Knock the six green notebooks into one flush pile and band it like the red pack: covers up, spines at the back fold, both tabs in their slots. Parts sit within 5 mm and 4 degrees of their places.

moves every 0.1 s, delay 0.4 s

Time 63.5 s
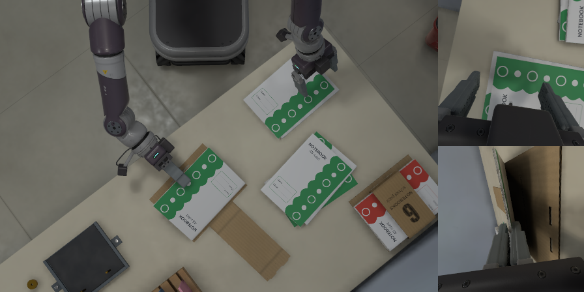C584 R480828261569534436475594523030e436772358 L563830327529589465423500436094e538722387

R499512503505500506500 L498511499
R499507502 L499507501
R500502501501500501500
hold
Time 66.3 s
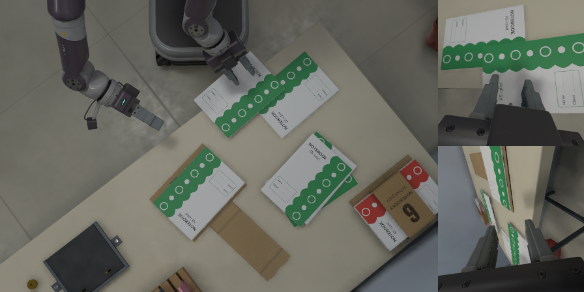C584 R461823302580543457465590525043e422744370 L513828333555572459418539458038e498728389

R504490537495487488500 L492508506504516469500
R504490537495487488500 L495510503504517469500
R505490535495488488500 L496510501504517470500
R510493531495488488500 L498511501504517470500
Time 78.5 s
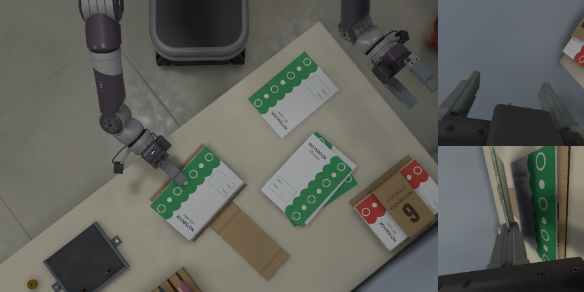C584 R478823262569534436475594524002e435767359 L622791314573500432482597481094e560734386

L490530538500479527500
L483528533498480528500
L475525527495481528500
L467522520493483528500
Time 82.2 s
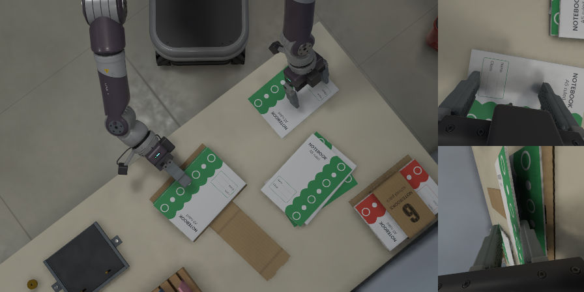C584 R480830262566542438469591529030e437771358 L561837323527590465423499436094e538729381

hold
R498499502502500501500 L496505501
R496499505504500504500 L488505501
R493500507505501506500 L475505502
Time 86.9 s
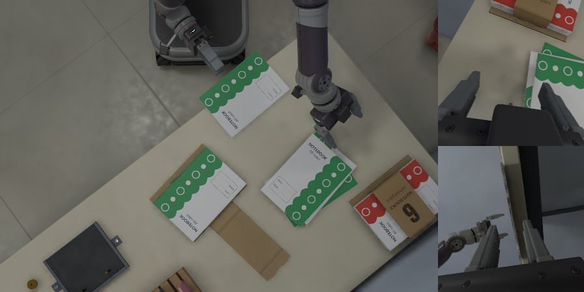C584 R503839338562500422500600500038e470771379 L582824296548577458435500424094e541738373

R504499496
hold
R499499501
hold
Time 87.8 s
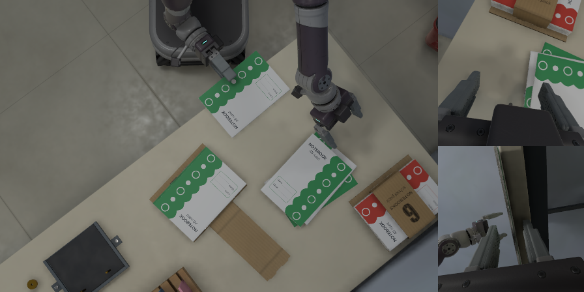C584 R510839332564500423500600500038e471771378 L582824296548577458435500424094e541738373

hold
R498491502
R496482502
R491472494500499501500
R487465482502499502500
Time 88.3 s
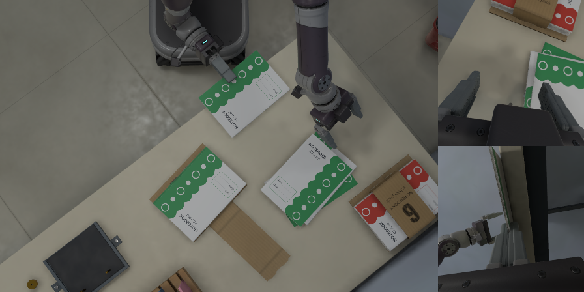C584 R510839332564500423500600500002e471771378 L582824296548577458435500424094e541738373

R484465466503498503500
R482470454504498504500
R479477448505498505500 L499499500
R477483446506498505500
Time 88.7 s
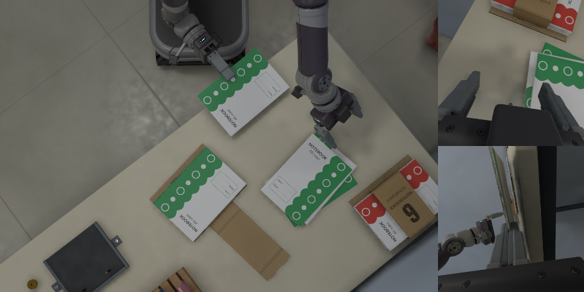C584 R507831330565502424499600501002e466759378 L582824296548577458435500424094e541738373

R475489445506498506500
R473495445506498506500
R473499444507497506500
R473501444507498506500
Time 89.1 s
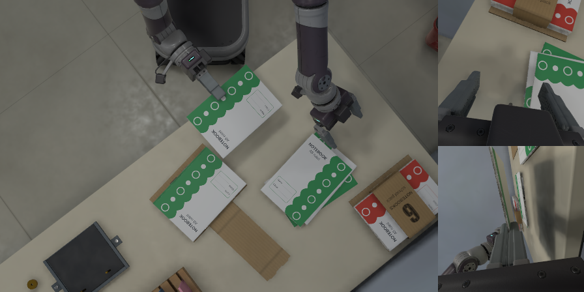C584 R500820310567511426492599508002e452748374 L582824295548577458435500424094e541738373

R473504445506498506500
R474507447505499505500
R478509457503499504500
R484508469502500502500
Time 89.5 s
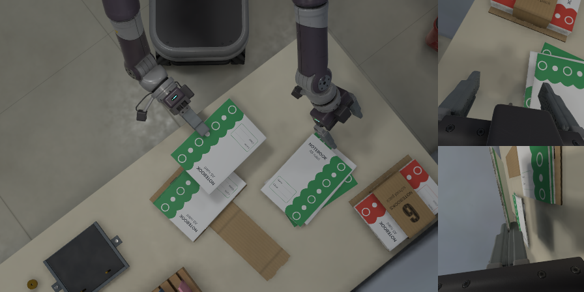C584 R491818289569522431484598516002e444749369 L582824295548577458435500424094e541738373

R492504485
hold
hold
hold
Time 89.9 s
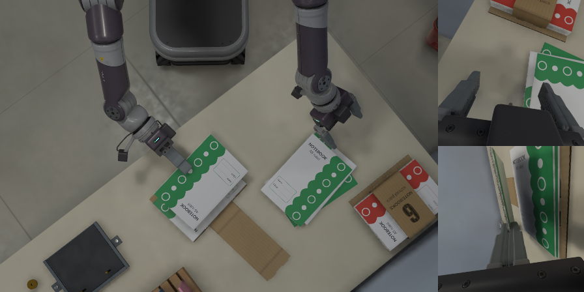C584 R479821266568534435475594523002e436763360 L582824295548577458435500424094e541738374

hold
hold
R502499501
hold
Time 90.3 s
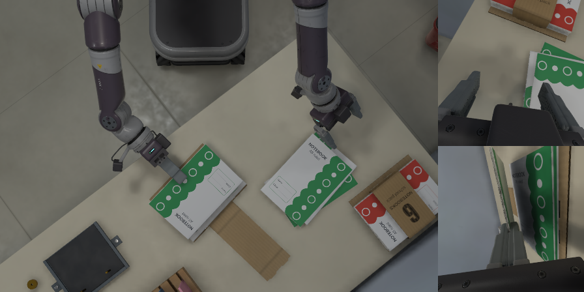C584 R478822263568534435476594523002e436764359 L582824295548577458435500424094e541737374

R501499502
hold
hold
hold
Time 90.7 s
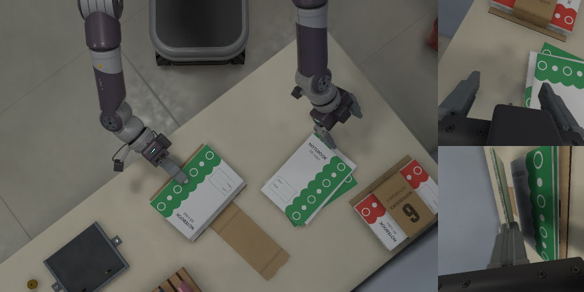C584 R478822263568534435476594523002e436765359 L582824295548577458435500424094e541738373

R501504499 L490499488499504500500
R503509498 L479500473499508500500
R502510498 L470503460500512500500
R501506499 L466505455500514501500
L470510462499510501500
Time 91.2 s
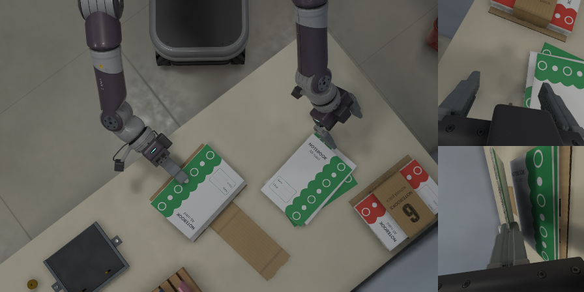C584 R479823263568534435475594523002e436766359 L580824293548577457433500426094e541738373

R500499502500499500528 L478514473499505500500
R500499502 L486515483499502500500
R500501502 L491513489
R500504502502500502500 L496510495
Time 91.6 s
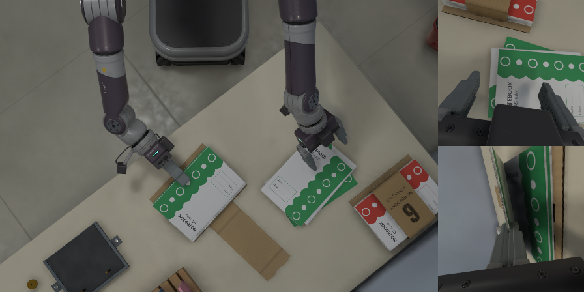C584 R480826262568534435476594523002e437769359 L568827276540577450422499437094e537749366

R499506502505500505500 L498509499
R499508502506500507500 L499510501
R499509502505500506500 L500511502
R499506502 L500509502
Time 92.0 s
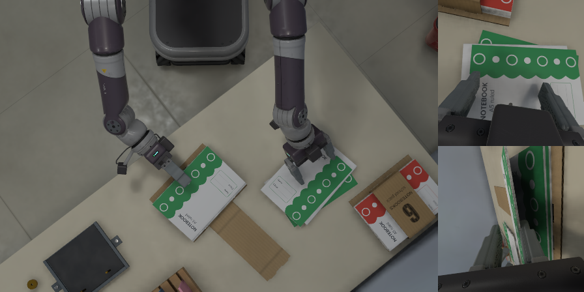C584 R480827262568535436475594524030e437770358 L564833270539577449421499438094e535758362

R499503501
R500500500501501501500
hold
R500499500500500500500
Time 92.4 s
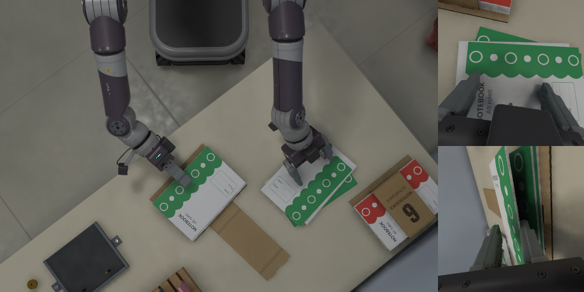C584 R479831263565544439468590530030e437770358 L563834270539576448421499439094e535760362

hold
hold
hold
hold
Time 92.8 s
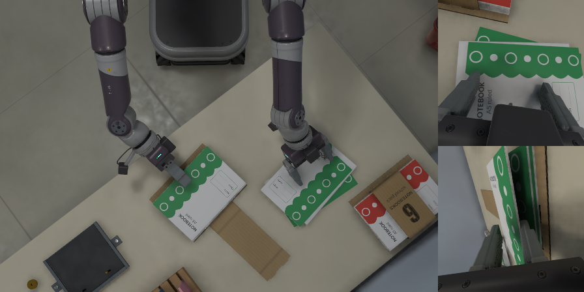C584 R479831263565545439467589531030e438770358 L563835270540576448421499439094e534760362

R501499500
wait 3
R500499500 L500507502
L499506503502500501500
L496506508
L491506515502500501500
L482506527503500502500
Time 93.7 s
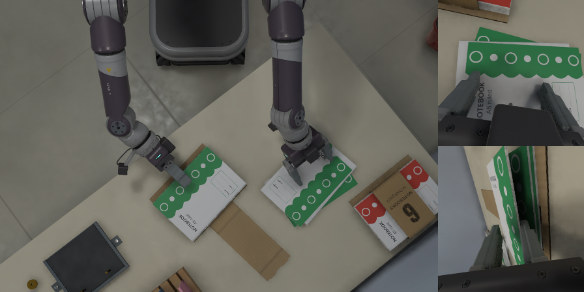C584 R479831262565545439467589531030e437770358 L563834270539576448421499439094e534760362

L475506536504500503500
L473507539505500503500
L473508539505500503500
L474508539505499503500
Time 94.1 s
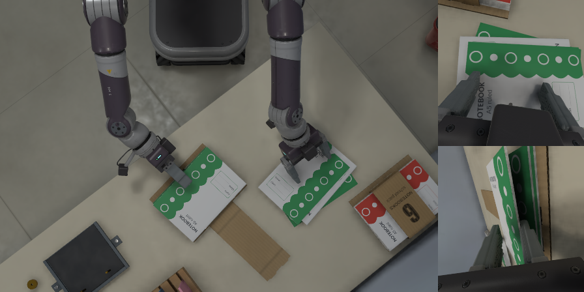C584 R479831262565545439467589531030e437770358 L560835275538577449421499439094e533754364

L473508540505499503500
L473508540505500503500
L472508540505500503500
L473508540505499504500
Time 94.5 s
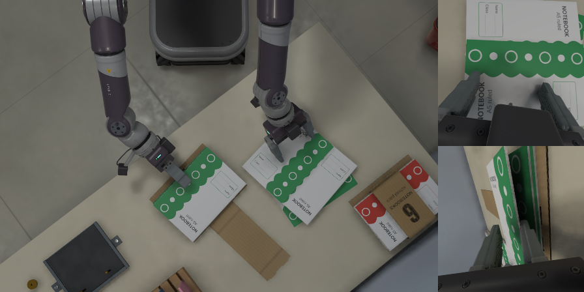C584 R479831262565545439467589531030e437770358 L548836289535580452421499439094e527743369

R500500501 L474505539504499504500
R497500504502500503500 L474505539505500503500
R494500507505500505500 L473505539505500503500
R492499508506500507500 L473505540505500503500
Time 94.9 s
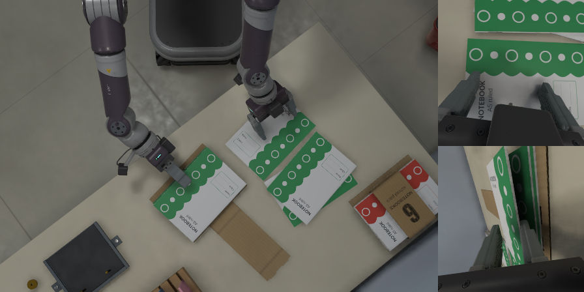C584 R479831262565545439467589531030e437770358 L537837304532584456421499439094e522736375

R490500510507500508500 L474505538505499503500
R488499513507500507500 L480504530
R486500517506500506513 L487504522503500502500
R485496522503498502500 L494504513
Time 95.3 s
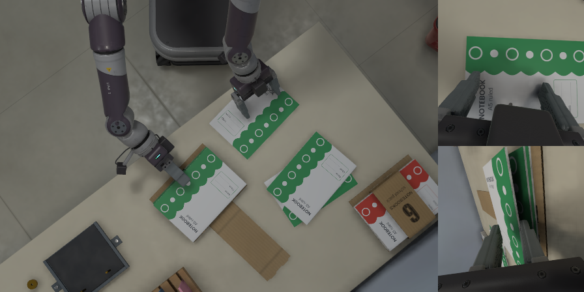C584 R477831264562552442462585536030e437767358 L525837319529587460421498439094e516730381

R485492527500497499500 L498503507
R485489530499496497500 L499498504
R485488532499496496500 L499491505501500499460
R486488534498495495500 L494479509502505491460
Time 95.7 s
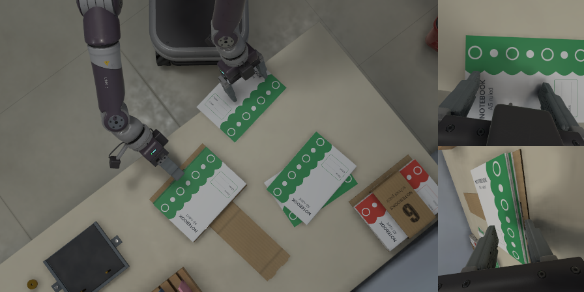C584 R471831271558561446455579542043e435758360 L519838328527589463421498439094e513728384

R488488535498494494500 L489473516503510481462
R490489537497492493500 L483480517503513474500
R493489538497490491500 L480492514503515470500
R497490537496489490500 L478500511503516469500
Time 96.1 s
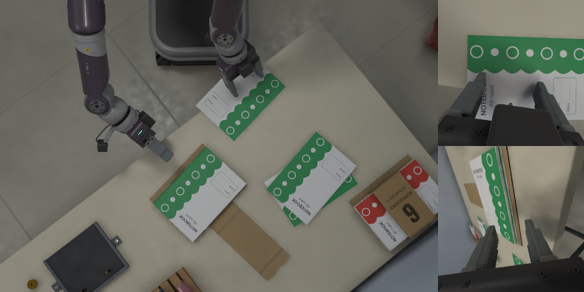C584 R465827283564557448457582538043e430748366 L518834330530588463419503441054e511725387

R500491538496488489500 L478503510503517469500
R503491540495487488500 L481504509503517469500
R504491540495486487500 L485505508503516469500
R505491540494486486500 L489507505503516469500
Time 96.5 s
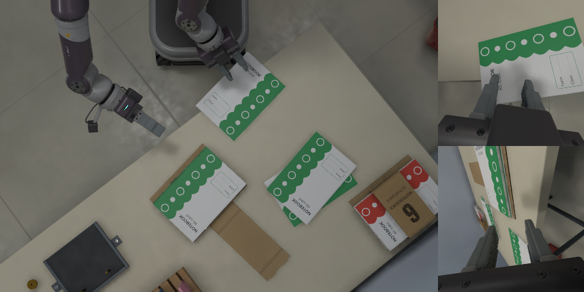C584 R461822298576547454463588529043e423743370 L510829336555572458417539459038e496728390

R505491540494486486500 L493508503503516469500
R504490541495486487500 L496509502503517469500
R505491541495485487500 L497510501503517469500
R510493535494486487500 L497510500503517469500
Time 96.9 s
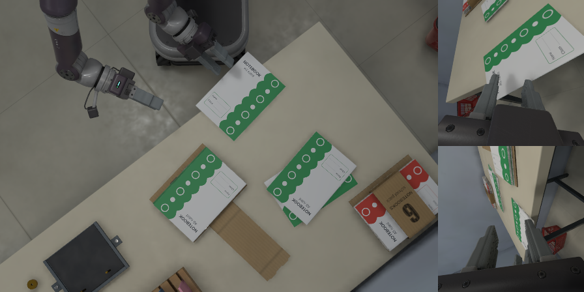C584 R462819315590529467475595516043e418744371 L503832339571546446436575480038e480743390

R516496528494487487500 L497510501503516471500
R520499516496489490500 L497509501503513476500
R518502507498493493500 L498507501502509483500
R512501502 L500503501501505491500
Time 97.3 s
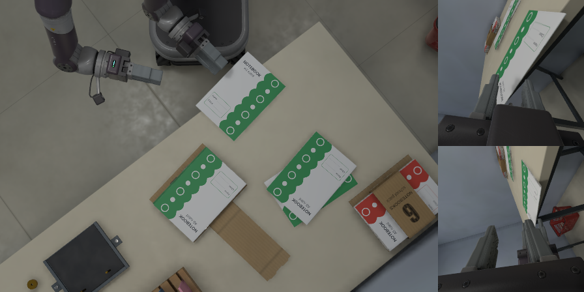C584 R465816331598511484490599505043e415749370 L501836339570516430473596495038e471760390

R504500502499499499500 L500500501500502497500
R501499502 L501499501
hold
L501499500500500500500
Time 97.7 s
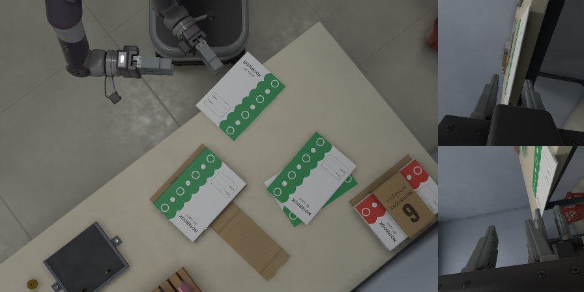C584 R471817334600500494500600500043e419755367 L500839339561500421499600500038e468771390

hold
L501499497500497500500
L502500492500491500500
L505500487500489500500
L509500484500490500500
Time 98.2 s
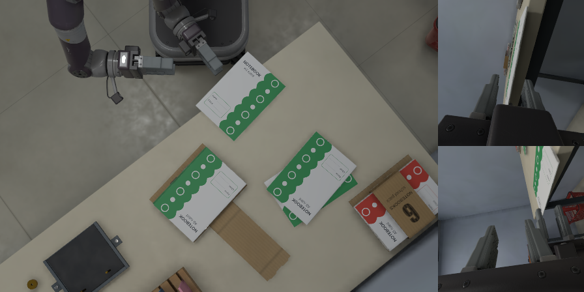C584 R471817335600500495500600500043e419755367 L500839339561500421500600500038e469772389

L511499484500494500500
L511499488
R501499501 L509499494
L505499498
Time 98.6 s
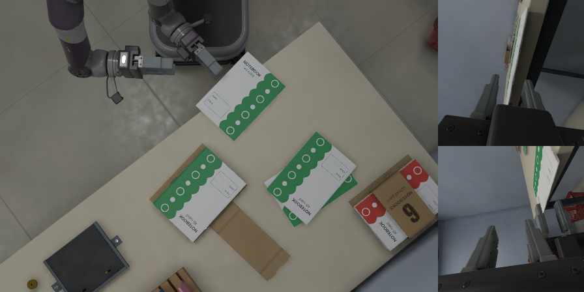C584 R471817335600500495500600500043e419755367 L501839334570500429500600500038e471773386

hold
hold
hold
hold
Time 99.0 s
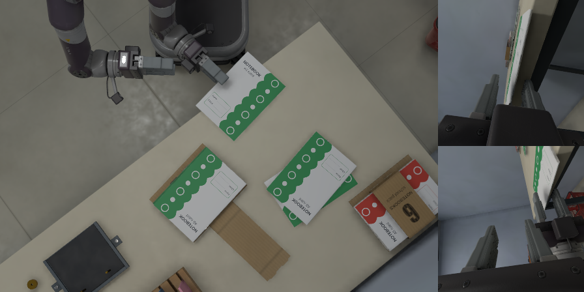C584 R471817335600500495500600500043e419755367 L505839330573500431501600500038e474773383

L502500501
hold
hold
L501499501
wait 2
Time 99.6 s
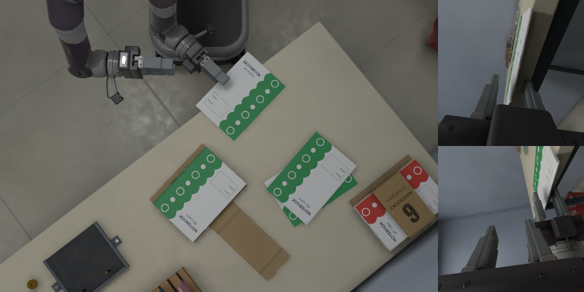C584 R471817335600500495500600500043e419755367 L505839329572500431501600500038e474773382

L501499501500500501462
hold
hold
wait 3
L501491501
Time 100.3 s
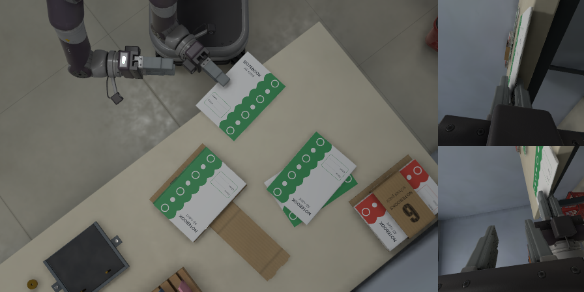C584 R471817335600500495500600500043e419755367 L505839330572500431500600500003e474773382

L502481498499501500500
L505471483499508500500
L509464467500517500500
L511465459500523500500
L509470459500527500500
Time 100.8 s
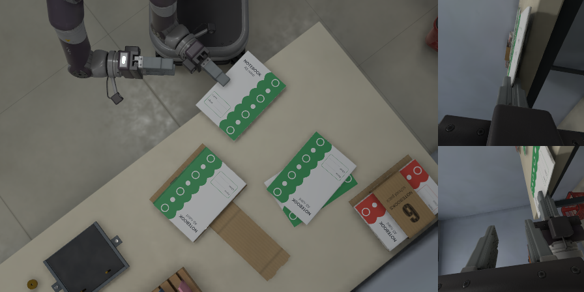C584 R471817335600500495500600500043e419755367 L505836329572501430499600500003e475769383

L506477463500529500500
L503481468499529500500
L500487477499529500500
L497493484500530501500
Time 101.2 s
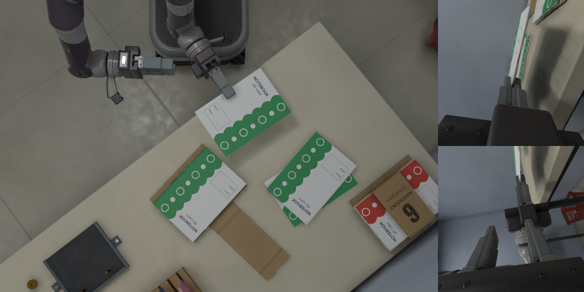C584 R471817335600500495500600500043e419755367 L509822313548500412500600501003e488755377

L495496491500530501500
L496498495500530501500
L497499501500530501500
L499499507500530501500
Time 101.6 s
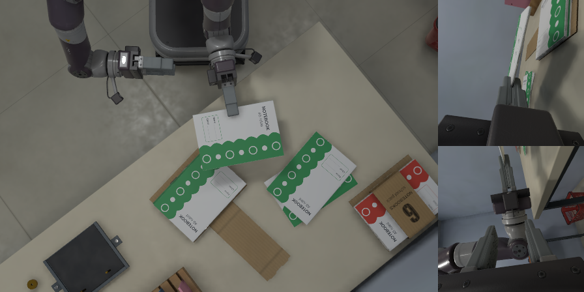C584 R471817335600500495500600500043e419755367 L509816302507500400500600500003e507749372

L502499512499530501500
L506498516499530500500
L511498522499530500500
R502499501 L518499528500530501500
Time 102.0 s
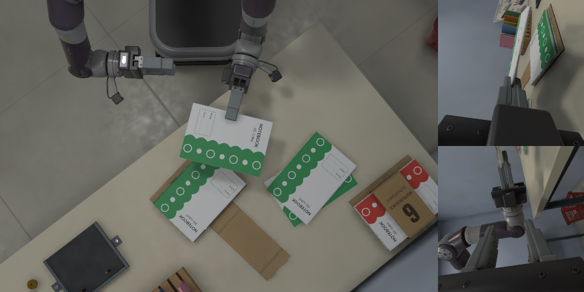C584 R472817335600500495500600500043e419755367 L507816302465500406500600500003e527749369

R511499498500497500500 L526499534500529501500
R521499495500493500500 L532499540500529500500
R532500492500490500500 L538499545499528500500
R539500490500488500500 L541500547499526501500
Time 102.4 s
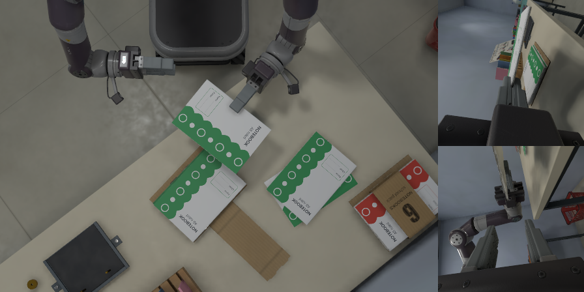C584 R472817335600500495500600500043e419755367 L511816310429500429500600500003e547751371

R542499489500487500500 L536500540500521501500
R541499489500488500500 L526499529500515500500
R533499491500491500500 L513499516500508500500
R523499494500493500500 L504499506
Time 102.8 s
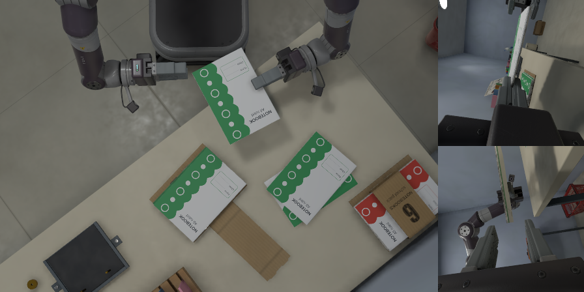C584 R484817331600500509500600500043e428759363 L527816328408500462500600500003e566755376

R511499497
R503500499
hold
hold
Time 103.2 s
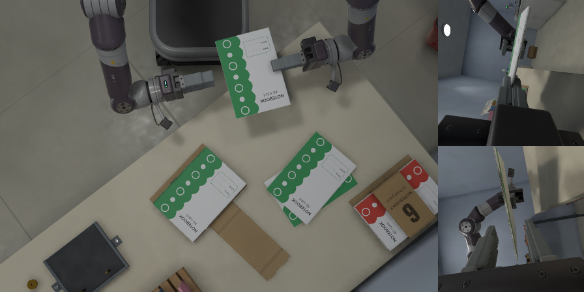C584 R499816327597500524500600500043e438766360 L534816336403500475500600500003e571757378

L499499501
hold
R498499501 L498499501
L497499501
R498499501
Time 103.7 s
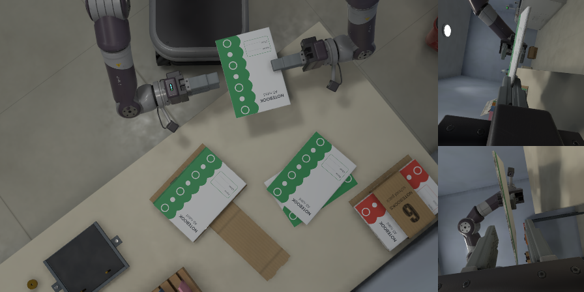C584 R500817327597500524500600500043e439767360 L534816336403500475500600500003e571757378

hold
L499498501
hold
R505499502
R515499502500499500500
R522499503
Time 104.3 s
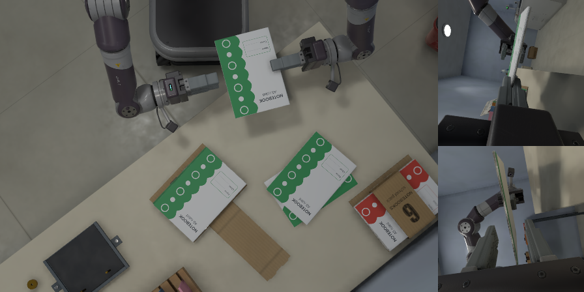C584 R500817327597500524500600500043e439767360 L534816336403500475500600500003e571757378

R522499505
R515498505
R506498503
hold
hold
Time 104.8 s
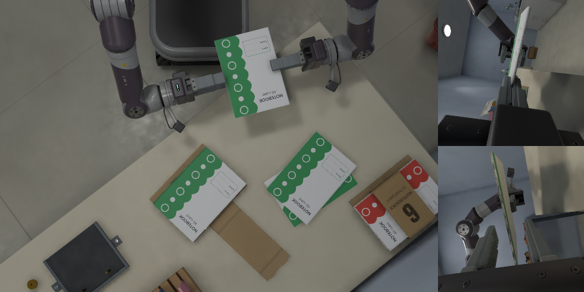C584 R507817327597500525500600500043e444768360 L534816336403500475500600500003e571757378

hold
R499499501500500500460
R499499501499500500460
R499499501499500500463
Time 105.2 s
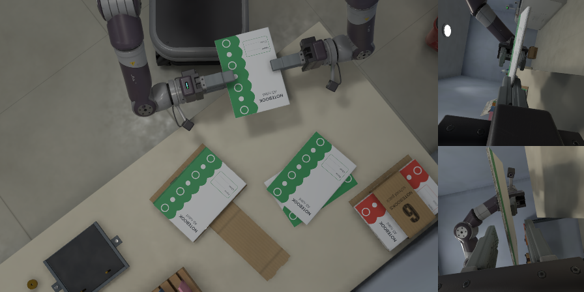C584 R510816328597500525500600500043e445767361 L533816336403500475500600500003e571757378

hold
R499500502500500500500 L499498501
hold
hold
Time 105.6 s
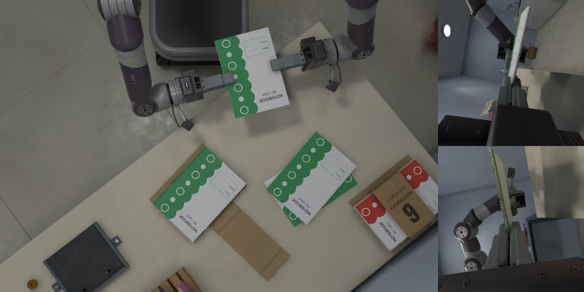C584 R510816328597500525500600500002e445767361 L534816336403501474501600500003e571757378

hold
L499498501500500501539
hold
hold
hold
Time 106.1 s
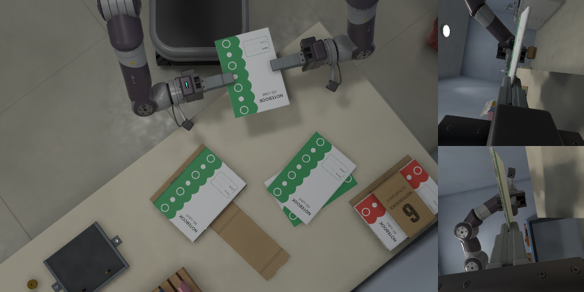C584 R510816328597499525500600500002e445767361 L534816336403501475501600500003e571757378

L503499502
L511499504
R496499494500503501500 L520499506
R491499482501509503500 L526499508
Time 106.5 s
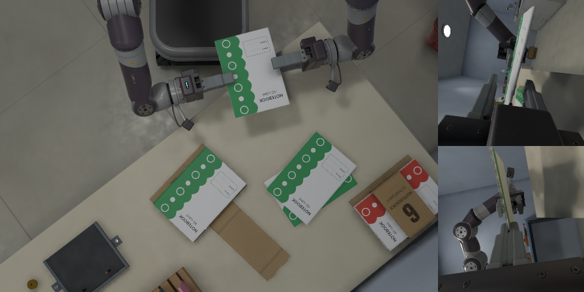C584 R510817328597500525500600500002e445767361 L534816336403500475500600500042e571757378

R484499466501517505500 L527494497497495501540
R477500450502524508500 L524484477493485502540
R472500441503528510500 L523475459490476502540
R470500438503529510500 L525470449489471503519
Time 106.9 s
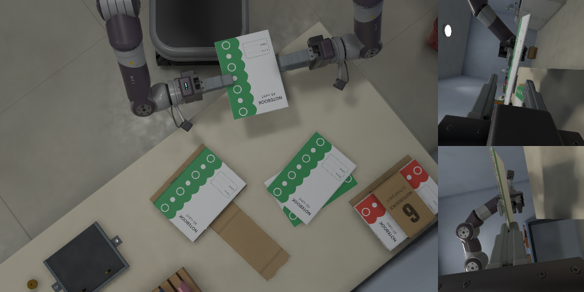C584 R508817325598502520498600500002e443766361 L541816338403500475500600500042e575758381

R469500437502530511500 L528467445488469504500
R468500437502530511500 L530467445487468504500
R468501439502529510500 L531467448487467504500
R467505440502528510500 L532468450488467504500
